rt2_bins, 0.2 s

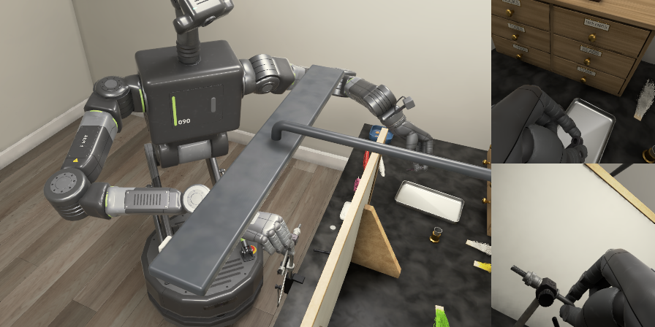R 622 68 897, 43 48 -77, 57 52 64, 0, tips 16 39 124, 17 53 125, 7 45 63, -10 43 56, -22 42 51. L 457 560 879, 62 -14 -77, -9 -99 11, 2, tips 15 -35 124, 16 -58 125, 7 -45 63, -10 -43 56, -22 -42 51. Camera 1148 -219 1597, -74 27 -61, 34 94 0

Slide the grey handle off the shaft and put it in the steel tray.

0 128 128 128 128 128 128 255 128 128 128 128 128 128 128 128 128 128 128 128 128 128 128 143 154 111 140 139 148 254 128 128 128 128 128 128 128 128 128 128 128 128 128 128 128
